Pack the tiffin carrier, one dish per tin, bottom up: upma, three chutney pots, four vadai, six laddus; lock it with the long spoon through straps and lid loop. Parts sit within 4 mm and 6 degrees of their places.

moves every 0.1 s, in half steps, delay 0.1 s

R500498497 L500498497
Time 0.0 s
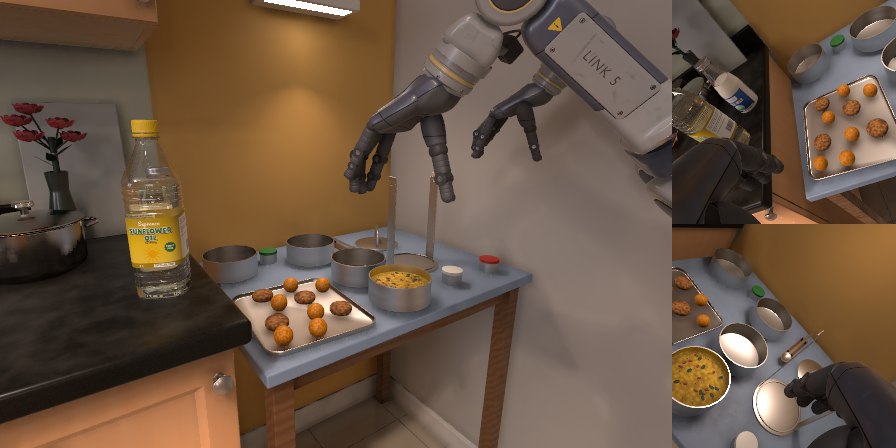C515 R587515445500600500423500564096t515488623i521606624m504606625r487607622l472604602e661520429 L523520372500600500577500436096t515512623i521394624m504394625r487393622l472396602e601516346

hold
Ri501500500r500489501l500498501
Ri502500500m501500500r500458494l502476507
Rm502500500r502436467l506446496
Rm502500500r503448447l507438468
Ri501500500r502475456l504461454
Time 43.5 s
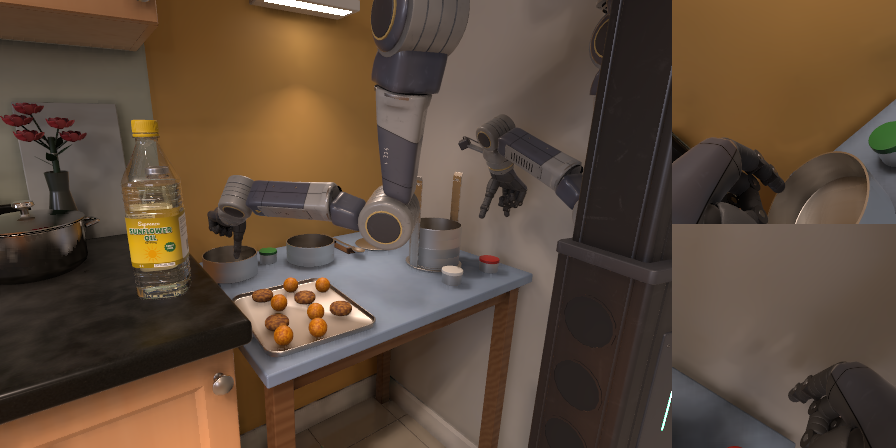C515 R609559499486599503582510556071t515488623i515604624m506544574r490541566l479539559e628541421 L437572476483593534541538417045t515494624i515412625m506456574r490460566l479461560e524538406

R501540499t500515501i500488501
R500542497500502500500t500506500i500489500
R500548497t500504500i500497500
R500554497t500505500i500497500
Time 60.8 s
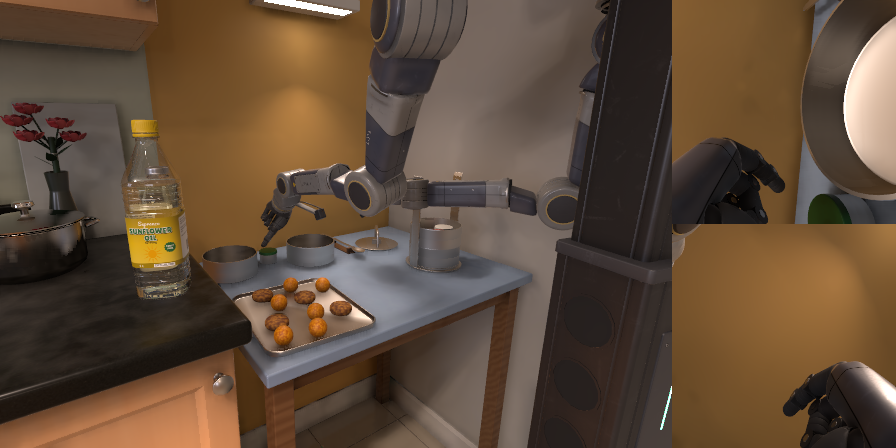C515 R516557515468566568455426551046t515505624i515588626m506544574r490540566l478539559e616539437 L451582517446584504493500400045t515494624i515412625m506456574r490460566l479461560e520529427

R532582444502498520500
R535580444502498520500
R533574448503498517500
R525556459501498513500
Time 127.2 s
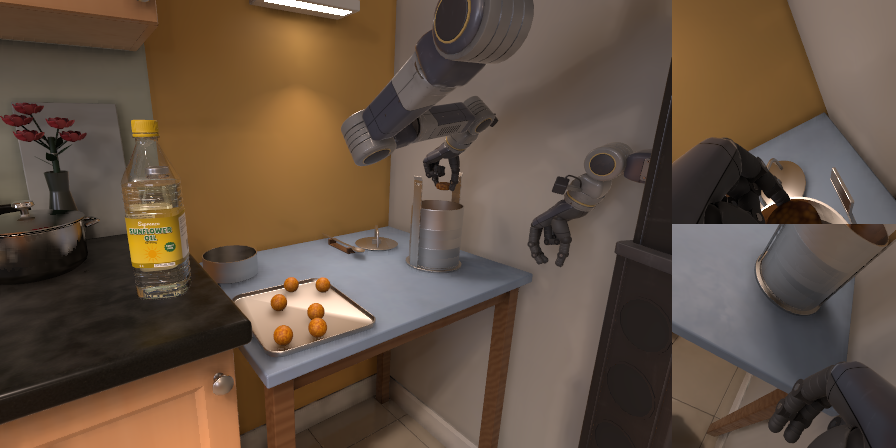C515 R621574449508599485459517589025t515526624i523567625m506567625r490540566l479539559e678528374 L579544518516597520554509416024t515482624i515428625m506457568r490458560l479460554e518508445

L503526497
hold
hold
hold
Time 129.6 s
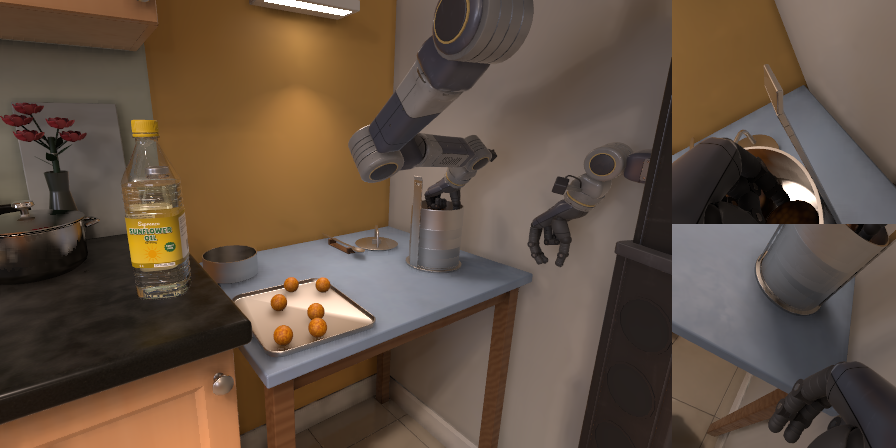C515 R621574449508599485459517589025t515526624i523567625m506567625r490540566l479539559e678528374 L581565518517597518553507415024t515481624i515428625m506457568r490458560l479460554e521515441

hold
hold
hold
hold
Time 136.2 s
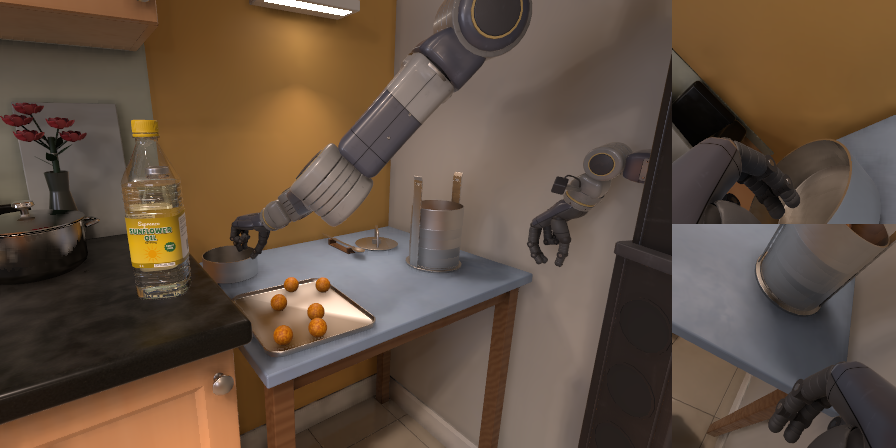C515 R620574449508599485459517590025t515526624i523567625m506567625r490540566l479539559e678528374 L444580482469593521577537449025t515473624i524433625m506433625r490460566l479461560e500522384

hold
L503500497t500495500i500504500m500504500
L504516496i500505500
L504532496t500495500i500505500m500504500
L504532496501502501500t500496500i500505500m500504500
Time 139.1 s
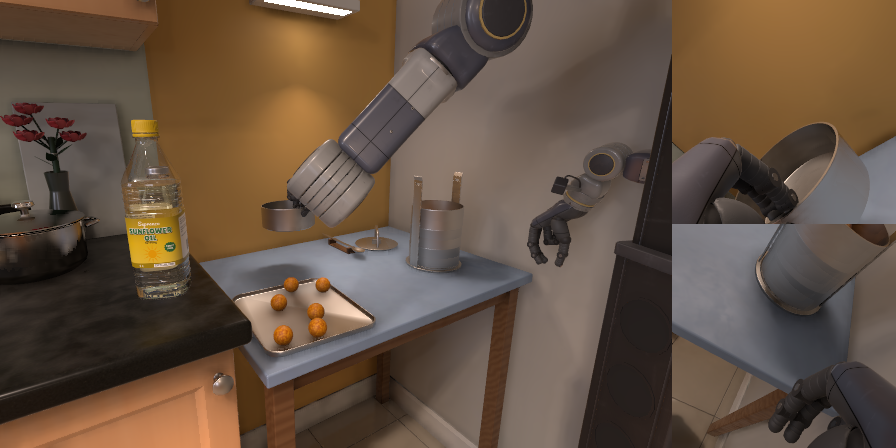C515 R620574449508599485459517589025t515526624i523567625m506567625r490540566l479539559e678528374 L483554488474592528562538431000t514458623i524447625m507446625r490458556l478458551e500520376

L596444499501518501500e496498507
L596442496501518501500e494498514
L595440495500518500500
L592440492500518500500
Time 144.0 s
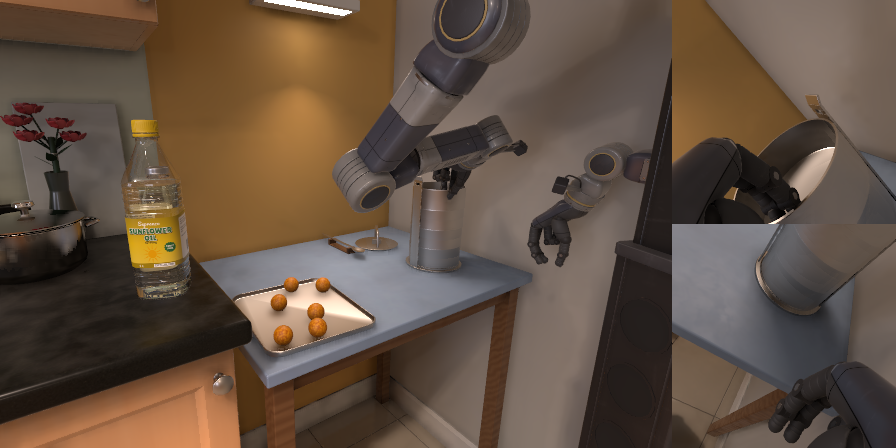C515 R621574449508599485459517590025t515526624i523567625m506567625r490540566l479539559e678528374 L575545495492593536517537409000t514460624i525446626m507444626r490457555l478458551e514525421

L500496497t501507500i500492499m500494499r500501502l500501501
L500478497t501513500i499488499m500488499r500502504l500502504
L499456499t501510501i499490500m500491500r500503505l501503504
L492442494497498503500r500502506l501501505e502486528
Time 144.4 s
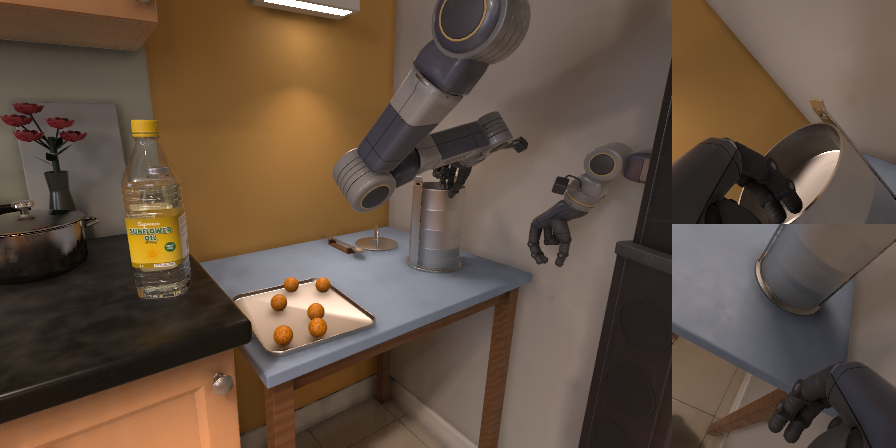C515 R621574449508599485459517590025t515526624i523567625m506567625r490540566l479539559e678528374 L575541495492593536517537409019t515469624i524436625m507435625r490458558l478460553e514525421

L478440491494496506500m500500501r500501504e498480532
L455450485493494510500l500500502
L434464475491494511500r500500502l500500502
L421484465490494510500r500500502
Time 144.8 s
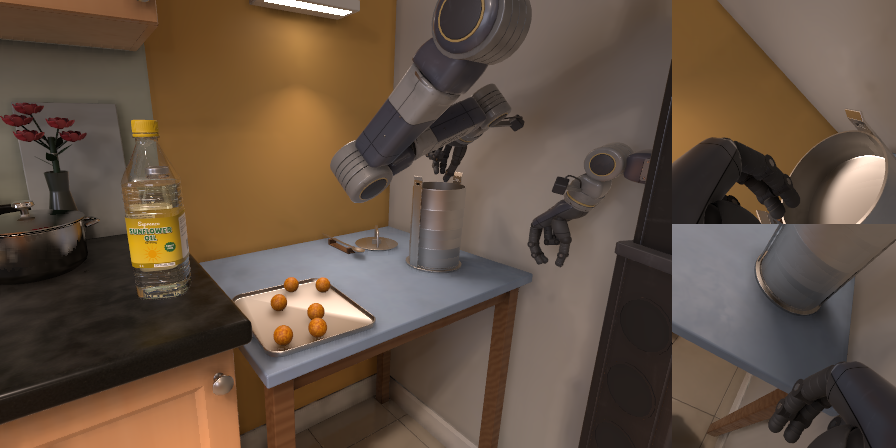C515 R621574449507599485459517589025t515526624i523567625m506567625r490540566l479539559e678528374 L568530492486594532518534408025t515473624i524433625m506433626r490460563l478461557e513522426

L417506455488494511500r500500502l501500502e454494444
L425524448488494511500r500500502e455492433
L435536444488492511500e459492429
L446544441487492510500e466492433
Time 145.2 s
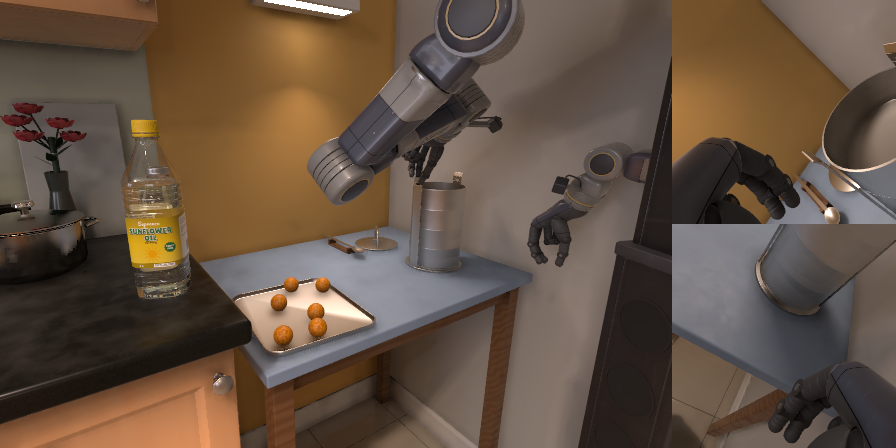C515 R620574449508599485459517589025t515526624i523567625m506567625r490540566l479539559e678528374 L550533482478595523520528406025t515473624i524433625m506434626r490460566l479461559e503520414

L454544444487492510500e470488440
L467536454490494507500e475486454
L479524467494496506500
L489512483
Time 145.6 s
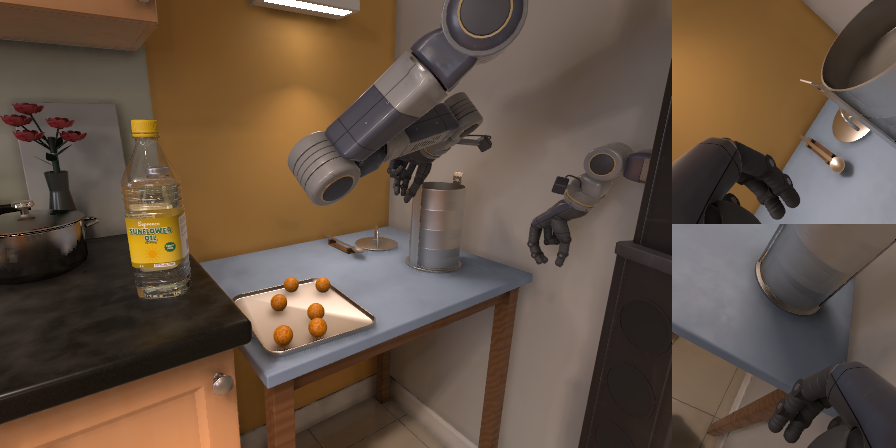C515 R621574449508599485459517590025t515526624i523567625m506567625r490540566l479539559e678528374 L541541471471595515523522405025t515473624i524433625m506434626r490460566l479461559e496518401

L497502494497500500500
hold
hold
hold
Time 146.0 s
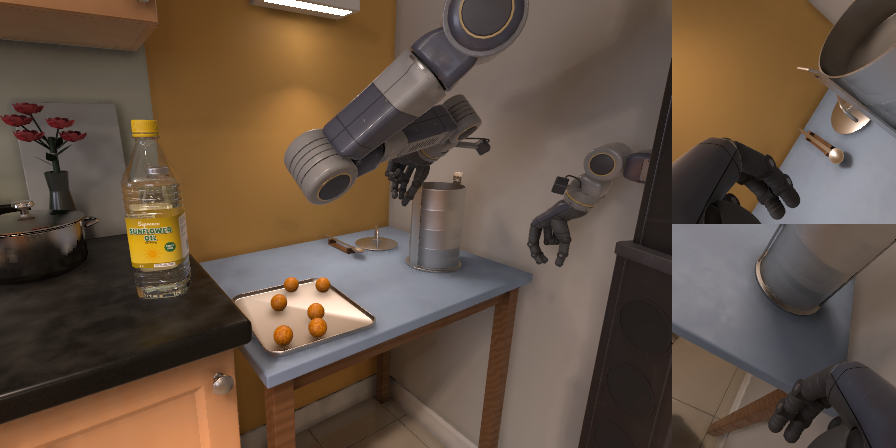C515 R621574449508599485459517590025t515526624i523567625m506567625r490540566l479539559e678528374 L540542470471595513523521405025t515473624i524433625m506434626r490460566l479461559e495517399

hold
Lt500501500i500498500m500500499
Lt500509501i499489502m499508494
Lt500523502i497475502m499521476
Lt500533500i493468499m499522460
Lt500530497i493473496m501513459
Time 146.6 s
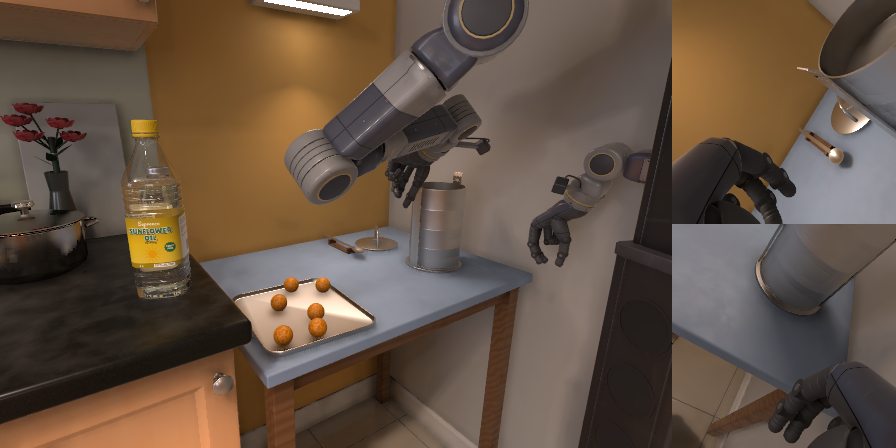C515 R621574449508599485459517590025t515526624i523567625m506567625r490540566l479539559e678528374 L540542470471595513523521405040t515488626i522415628m505449610r490460566l479461559e495517399

Li494485496m501501475
Lm501500488
Lt500503499m500500496
hold
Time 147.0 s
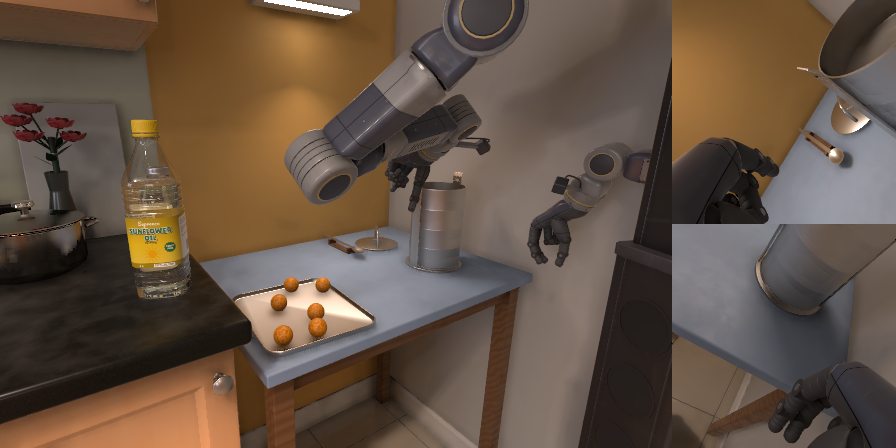C515 R621574449508599485459517590025t515526624i523567625m506567625r490540566l479539559e678528374 L540542470471595513523521405071t515511623i515394624m506456576r490460566l479461559e495517399

Lm500500499
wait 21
L499500496500498500500t500497501i500503501
L486508491499490501500t500486502i500515502
L471518487496482501500t500483502i500517502
L457526481493474501500i500514500
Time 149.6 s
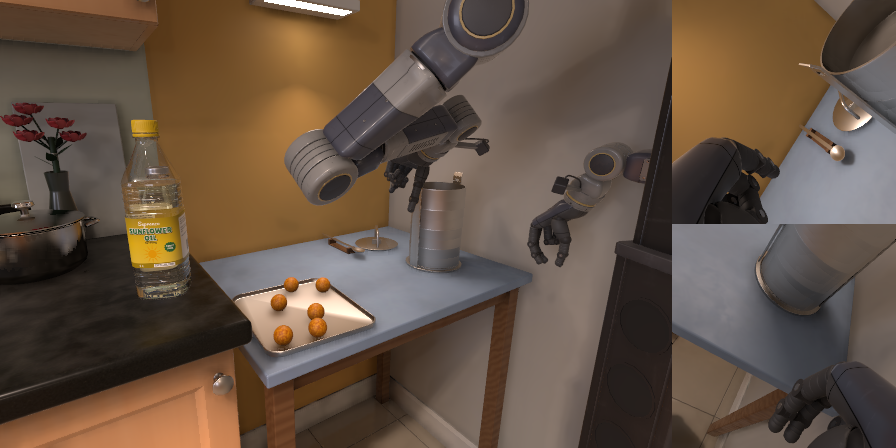C515 R621574449508599485459517590025t515526624i523567625m506567625r490540566l479539559e678528374 L539543469470595512526520406066t515509624i515399625m506456574r490460566l479461559e495517399

L444532476493466501500t500491500i500510500
L441534473493464501500t500491499i500510500
L441536473491462503500t500491499i500505500
L440534475491462503500t500497500i500504500
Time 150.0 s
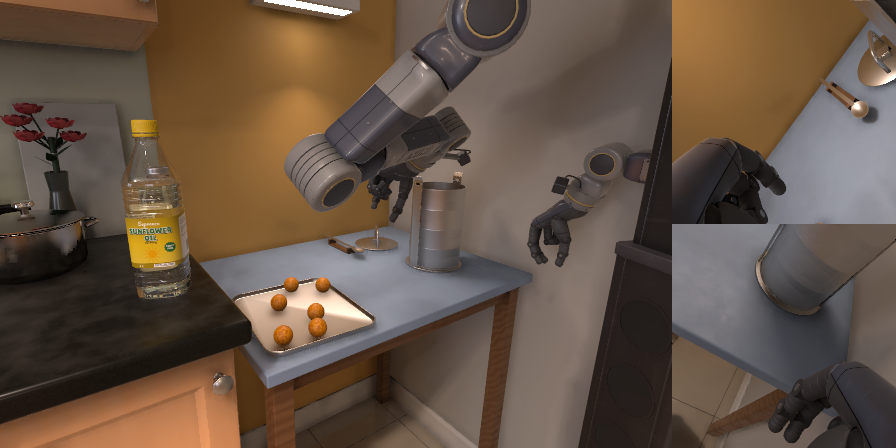C515 R621574449508599485459517590025t515526624i523567625m506567625r490540566l479539559e678528374 L527550464468595500547516413041t515492625i515417626m506456574r490460566l479461559e496519392

L438532473491464503500t500501500i500501500
L437530472490464501500t501492500i501510499m500500499r500500499
L437526472492464500500t500498500i500501500m500501500r500499500
L435522471493464501500t500490499i500509499m500500499r500500499
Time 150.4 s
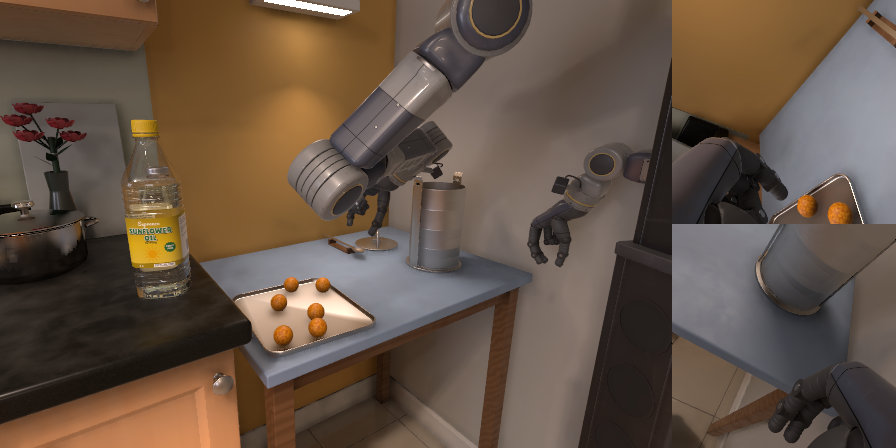C515 R621574449508599485459517590025t515526624i523567625m506567625r490540566l479539559e678528374 L513557458469594484570511429034t515488625i515422625m506456574r490460566l479461559e498521387

L434518469491464503500t499502500i499495500m500500501r500500501
L434512469491462503500t500502500e503502492
L436508465491462503500
L441508456493464504500
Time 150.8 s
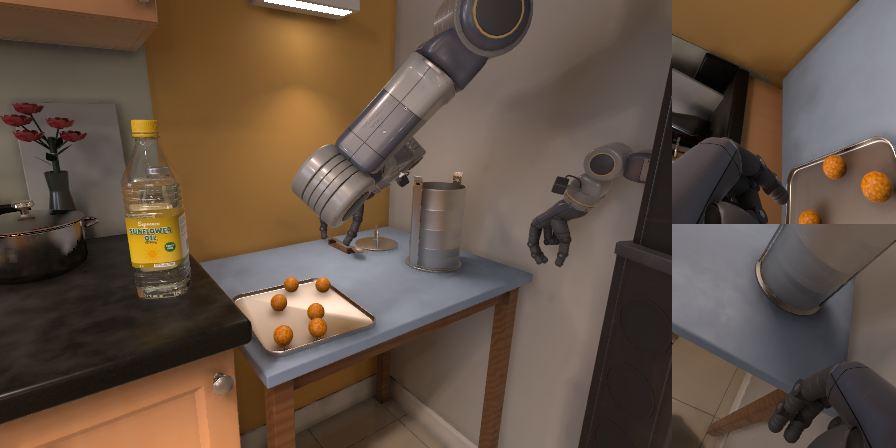C515 R620574449508599485459517590025t515526624i523567625m506567625r490540566l479539559e678528374 L499562451475592470587508451029t515484624i515423625m506457574r490460566l479461559e500522383

L449512447494464503500
L456514440494464503500
L463516436491464503500
L469518433491464503500
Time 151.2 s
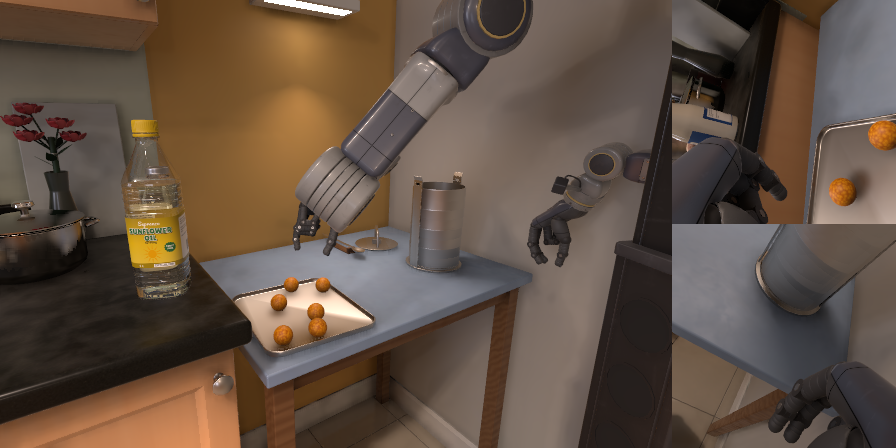C515 R620574449508599485459517589025t515526624i523567625m506567625r490540566l479539559e678528374 L487564440483590460597507476032t515485624i515420625m506456575r490460566l479461559e502522378

L474520430491464503500
L477522430491464503500
L480524430491464503500
L481528432493462504500e530516482
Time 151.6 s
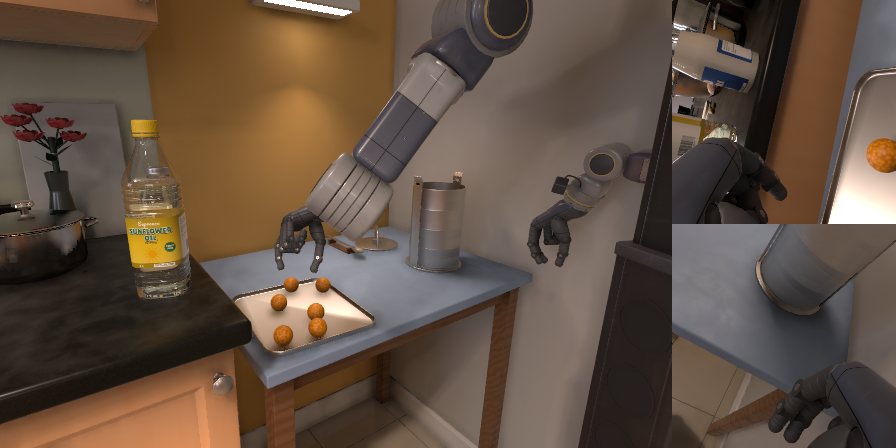C515 R620574449508599485459517590025t515526624i523567625m506567625r490540566l479539559e678528374 L481569425494587451600508503032t515485624i515420625m506456575r490460566l479461559e506524373

L481534435491462505500e533520488
L481544443490464504500
L487550454491468503500
L492546472494474503500
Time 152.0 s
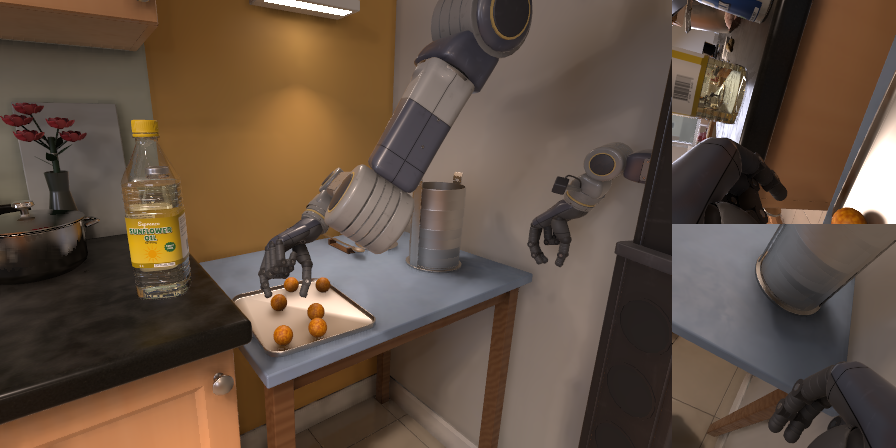C515 R620574449508599485459517590025t515526624i523567625m506567625r490540566l479539559e678528374 L477577411507584445594512531032t515486624i515420625m506456575r490460566l479461559e512528370

L496534487496482501500
L500518497
L501504499500498500500
hold
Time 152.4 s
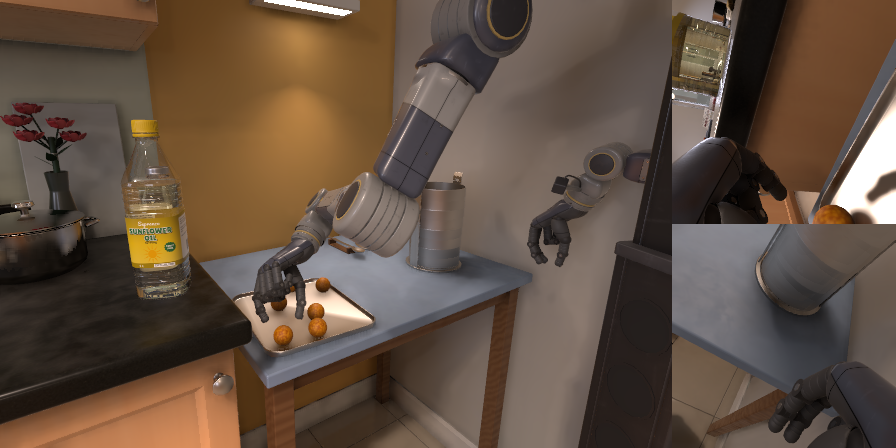C515 R620574449508599485459517590025t515526624i523567625m506567625r490540566l479539559e678528374 L476585407514582444589514543032t515486624i515420625m506456575r490460566l479461559e514530374

hold
L501522501501500501500t500495500i500504500
L501546501t500494500i500505500
L501546501501500501500
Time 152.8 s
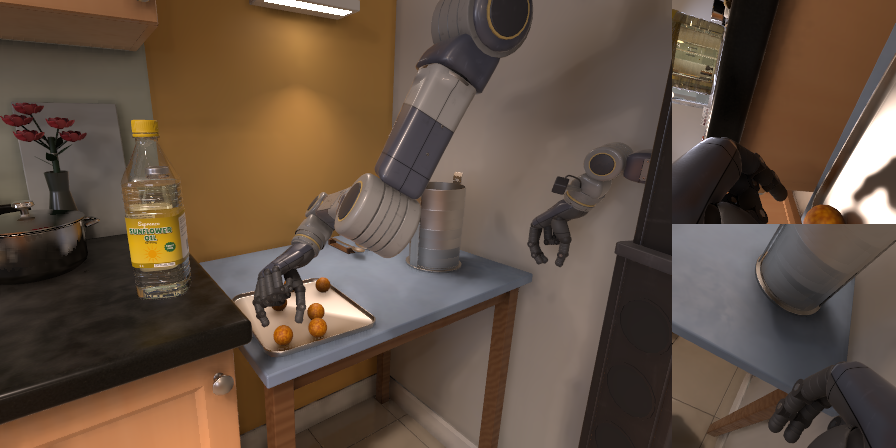C515 R620574449508599485459517590025t515526624i523567625m506567625r490540566l479539559e678528374 L476588407514582445589514544029t515484624i515422625m506456575r490460566l479461559e515530374

L501534501t500496500i500505500
L501518499t500496500i500504500
Lt500496500i500504500
Lt500496500i500504500
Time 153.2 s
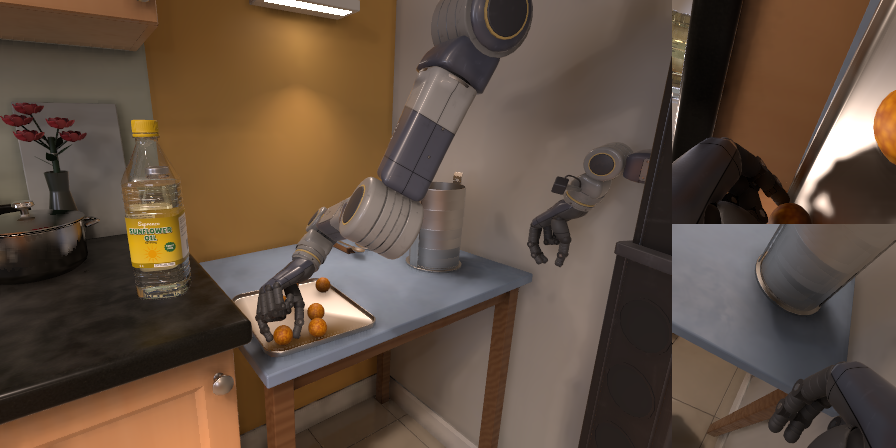C515 R620574449508599485459517590025t515526624i523567625m506567625r490540566l479539559e678528374 L476595407514582445589514544021t515478624i515428625m506456575r490460566l479461559e516532376

Lt500496500i500504500
Lt499499500i500501500
Lt500495499i501505499m500500498r500500498l500500499
Lm500500497r500500497l500500497
L503496500t501494499i501506499m500500497
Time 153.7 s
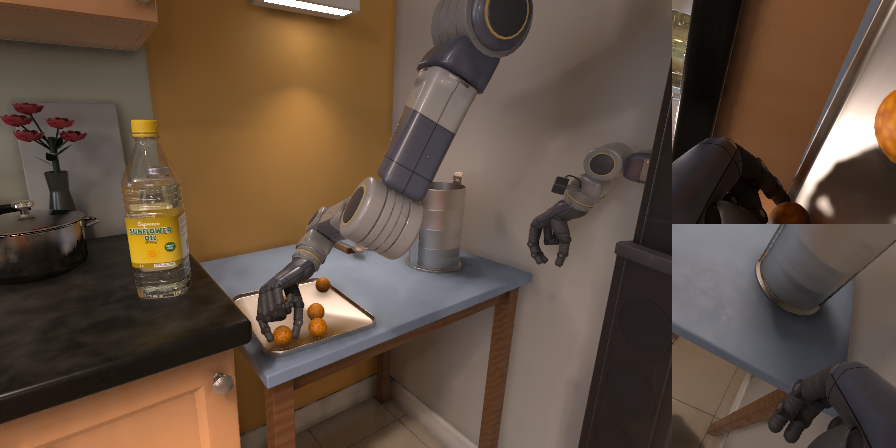C515 R620574449508599485459517590025t515526624i523567625m506567625r490540566l479539559e678528374 L476594407514582445589514544019t515476625i515429625m506457574r490460566l479461559e517532376

L503486500m500500497r500500497
L503472500500502500500i500506499m500500497r500500497l501499498
L506452506499512501500m500500497e488488481
L512438516499522501500m500500497r500499498l500499498e482484478
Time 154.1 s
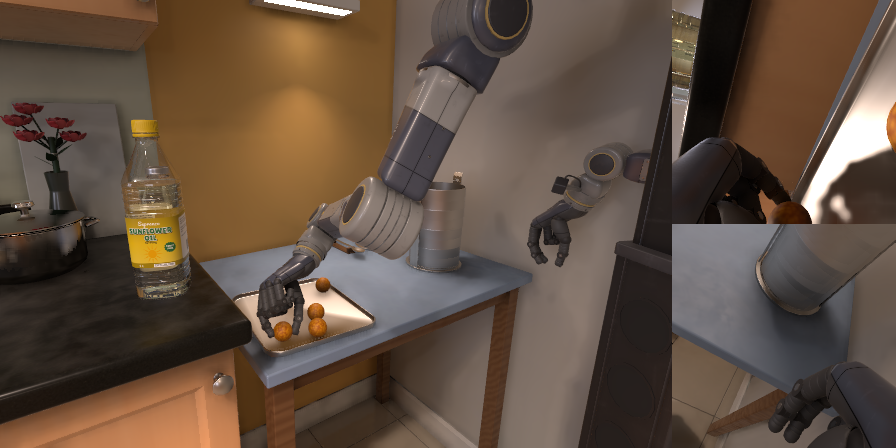C515 R620574449508599485459517590025t515526624i523567625m506567625r490540566l479539559e678528374 L476592407513582445589514543017t515475624i515430625m506456570r490460562l479461556e516532375

L523430533499530501500e495492489
L534428550500534503500e542522506
L541434563499536504500m500499499r500499498l500500499e573540521
L547440569499536504500e567538532
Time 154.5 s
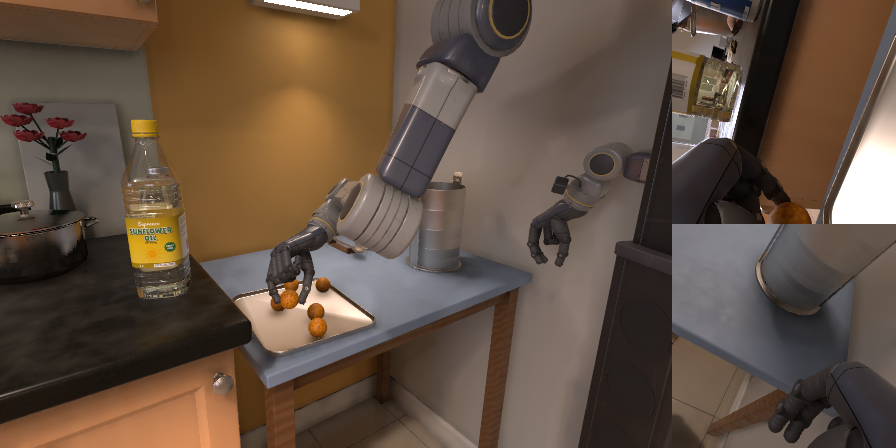C515 R620574449508599485459517590025t515526624i523567625m506567625r490540566l479539559e678528374 L480577414500582443596516523017t515476625i515430625m506456567r490459560l478460554e518531373

L548446573499536504500e550526535
L550450574499536504500e536518537
L551452576500538503500e540516539
L551452573501538501500e556518538
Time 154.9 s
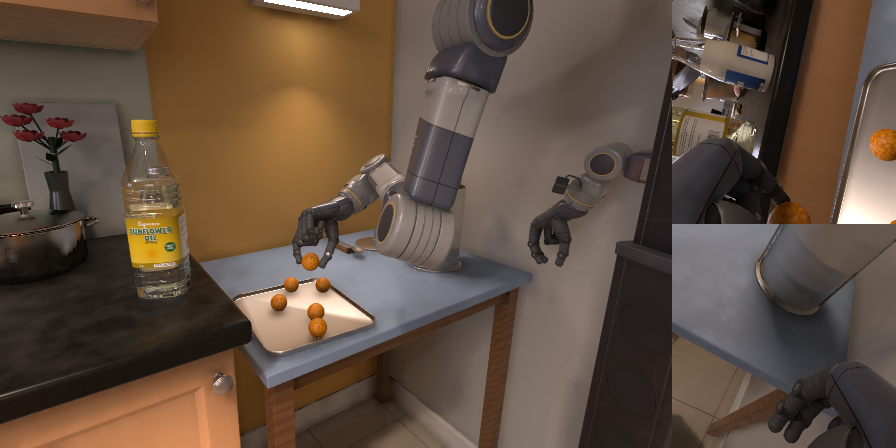C515 R621574449508599485459517590025t515526624i523567625m506567625r490540566l479539559e678528374 L490565430483581445598519497018t515476625i515430625m506455567r490458559l478460553e529538380

L550452566500534503500e552514536
L550452560500532503500e511504534
L548452559500532503500e481498535
L548452559500532500500e487498541
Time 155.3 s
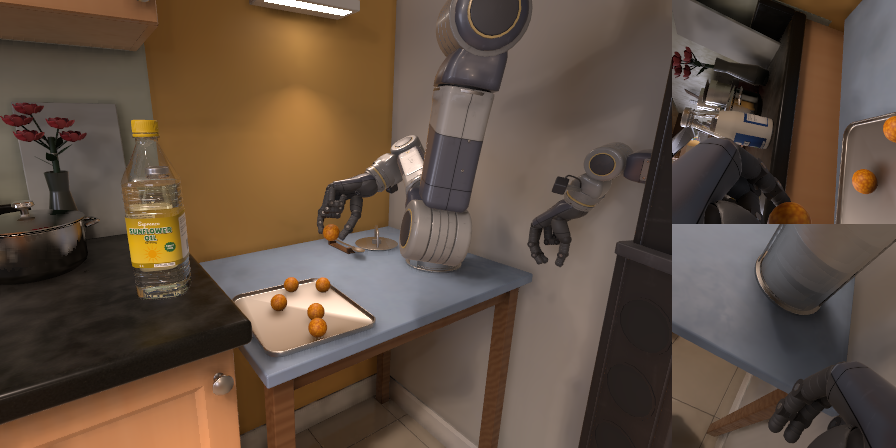C515 R621574449508599485459517590025t515526624i523567625m506567625r490540566l479539559e678528374 L500554446468581451594520471018t515476625i515430625m506455567r490458559l478460553e537540388

L550452558500532500500e502500542
L551450556501532501500e512502544
L554448556500534500500e515500547
L557446559500536500500e515496553
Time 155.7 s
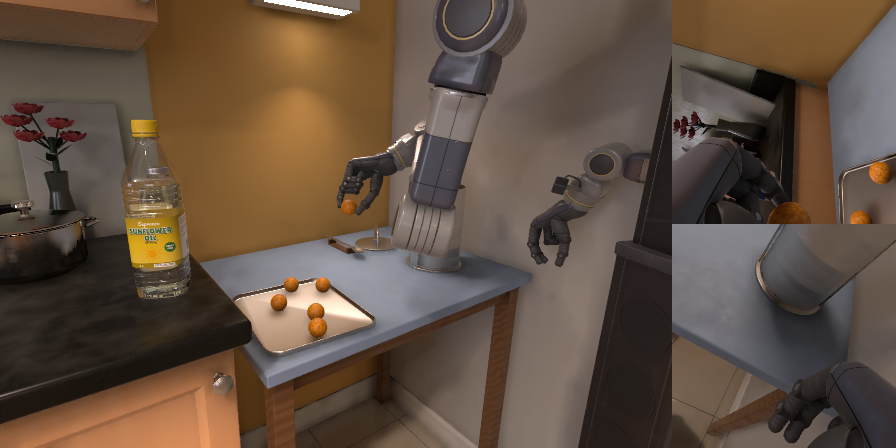C515 R620574449508599485459517590025t515526624i523567625m506567625r490540566l479539559e678528374 L510544459456581461584521450018t515476625i515430625m506455567r490458559l478460553e536540398

L560442562501536499500e514492558
L564444563501536499500e516488563
L567446563500536500500e517486564
L568450562499536499500e516482565
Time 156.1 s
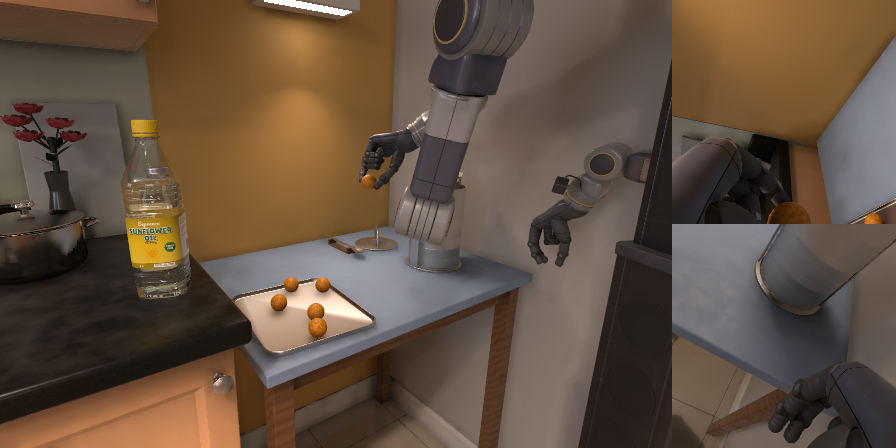C515 R621574449508599485459517590025t515526624i523567625m506567625r490540566l479539559e678528374 L523531473448581474567520429018t515476625i515430625m506455567r490458559l478460553e540538411

L568452562499536499500e523480561
L571458562499536499500e536482552
L577466562499534499500e549484542
L581476561500530497500e547482538
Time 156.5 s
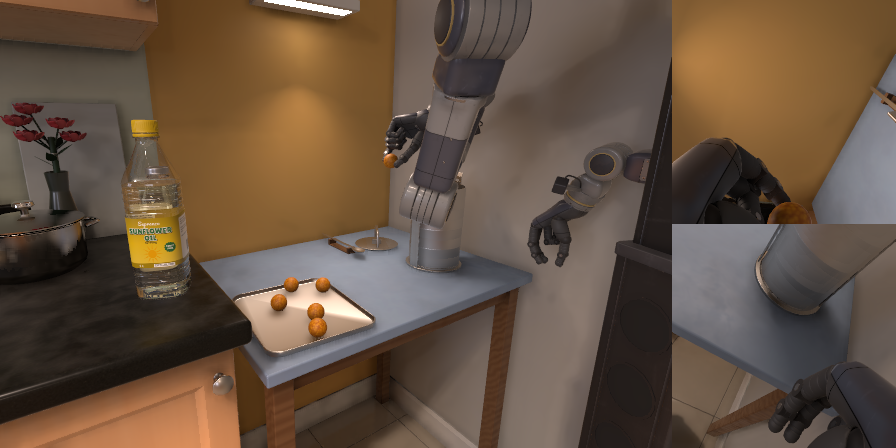C515 R621574449508599485459517590025t515526624i523567625m506567625r490540566l479539559e678528374 L538521488443581487546518413018t515476625i515430625m506455567r490458559l478460553e545534424

L582488557499524499500
L577510554499514499500
L568532551499504499500
L552558536499498499500
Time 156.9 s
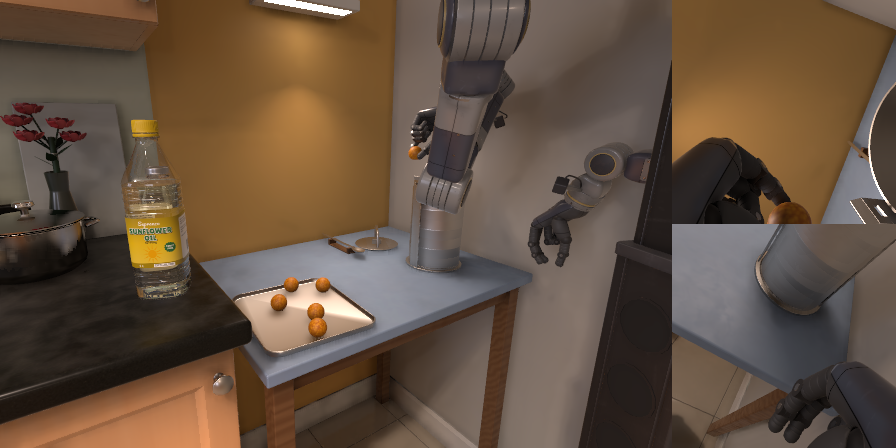C515 R621574449508599485459517590025t515526624i523567625m506567625r490540566l479539559e678528374 L556519502442582496530516406018t515476625i515430625m506455567r490458559l478460553e554529433

L534572523499498499500
L515566510
L504548501500500497500
L500524497
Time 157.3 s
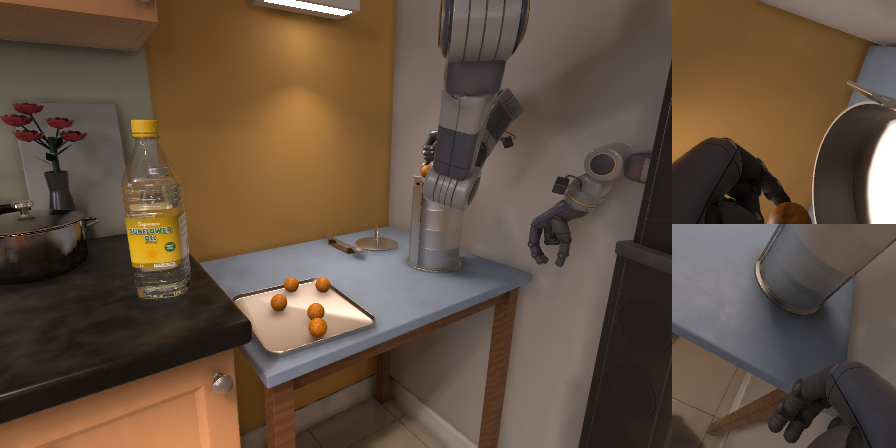C515 R621574449507599485459517589025t515526624i523567625m506567625r490540566l479539559e678528374 L564533508443582494531515406018t515476625i515430625m506455567r490458559l478460553e557529433

hold
hold
L499502499
L499522496
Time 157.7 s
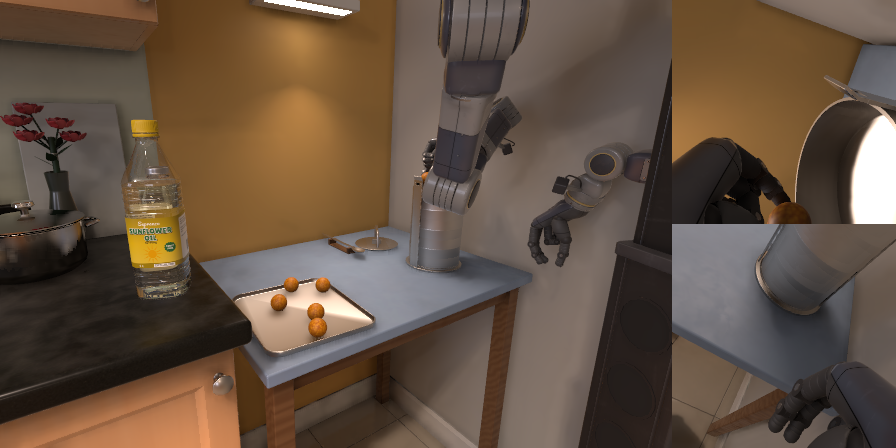C515 R621574449507599485459517589025t515526624i523567625m506567625r490540566l479539559e678528374 L564536508444582494531514406018t515476625i515430625m506455567r490458559l478460553e557530431

L497542494500498500500
L499550496
L500550497
L500540497
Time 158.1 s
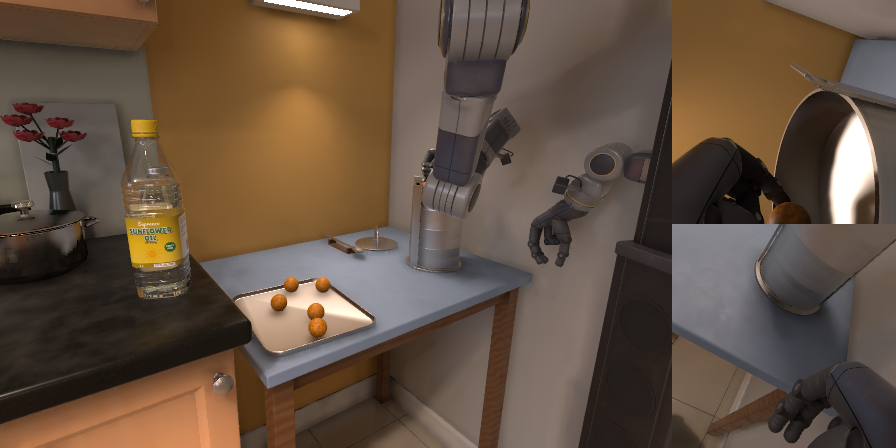C515 R621574449508599485459517590025t515526624i523567625m506567625r490540566l479539559e678528374 L564544508444582493532514406018t515476625i515430625m506455567r490458559l478460553e556532428

L500526497
L499510499
hold
hold
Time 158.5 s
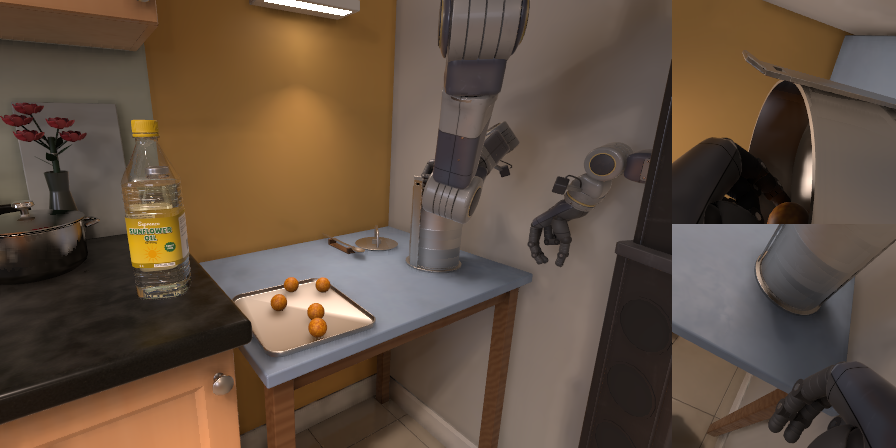C515 R621574449507599485459517590025t515526624i523567625m506567625r490540566l479539559e678528374 L564550508443582493532514406018t515476625i515430625m506455567r490458559l478460553e556533426

hold
Lt500497500i500502500
Lt501500500i500501500
Lt500502500i500499500
L499494499t500503500i500497500
L499472499t500504500i500496500
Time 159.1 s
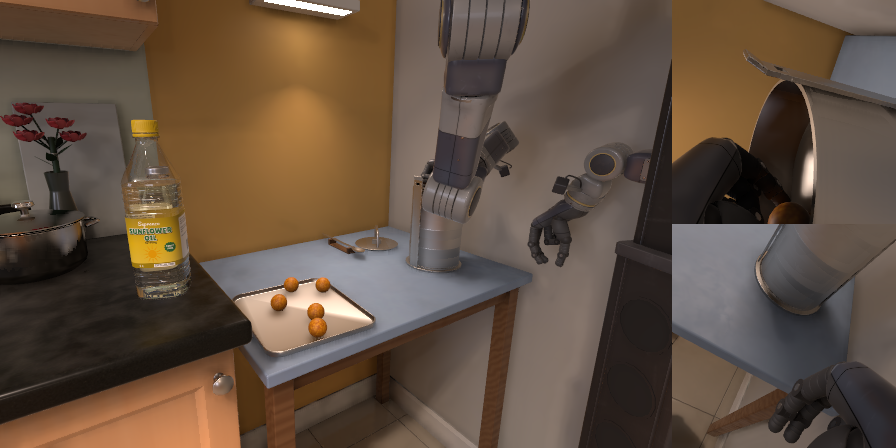C515 R621574449507599485459517589025t515526624i523567625m506567625r490540566l479539559e678528374 L564550508444582493532514406020t516477625i515429625m506455567r490458559l478460553e556533426

L499450499t500508500i500492500m500500502r500500502l500500502
L500434497500506500500i500494500m500501505r500500503l500500503
L496426493500512500500m500501505r500500504l500500503
L480414485501522501500m500501505
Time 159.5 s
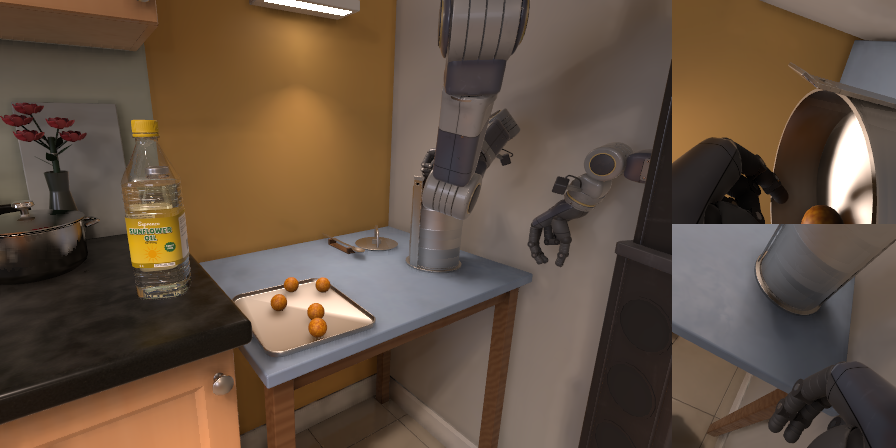C515 R621574449507599485459517589025t515526624i523567625m506567625r490540566l479539559e678528374 L564541508444582494530514406030t516484625i515422625m506456569r490458560l478460555e556532429

L462410475500532503500l500500502
L440426464500534503500m500500502r499500502
L422452459500532500500
L407482459500534500500l500500501
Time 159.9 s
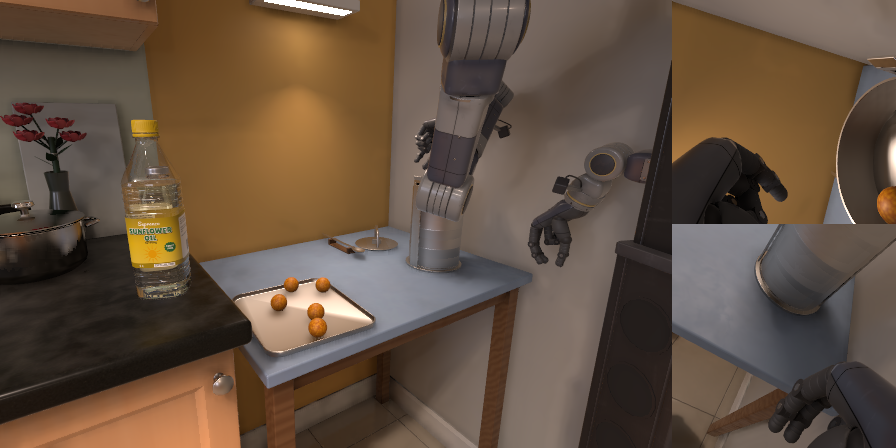C515 R621574449507599485459517589025t515526624i523567625m506567625r490540566l479539559e678528374 L557523504443582507510515402032t516486625i515421625m506457573r490458563l478460557e552533426

L399504461497534500500t499500500r500501501
L395518466497532500500l501501501
L396528470497532500500r500501501
L399536470496532499500r500501501
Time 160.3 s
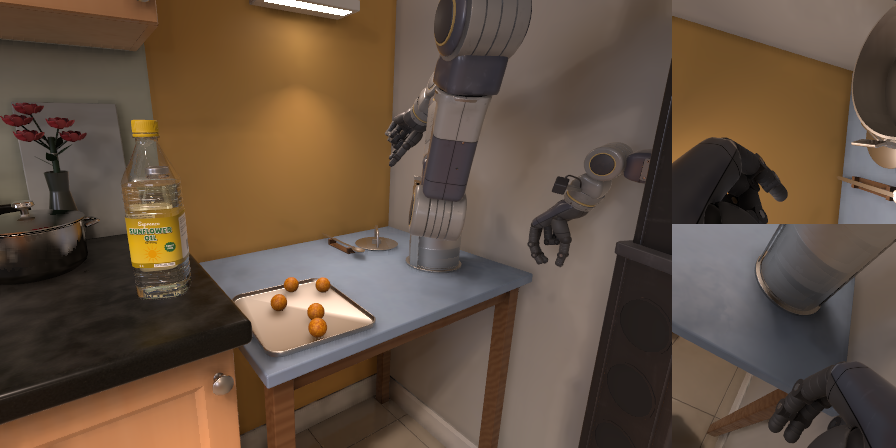C515 R621574449507599485459517589025t515526624i523567625m506567625r490540566l479539559e678528374 L535523496447582520485514402032t515486625i515421625m506457574r490459565l478460559e545539410

L402540470494532497500l500501501
L406546466493530498500
L410552464493530498500
L416556462492530500500
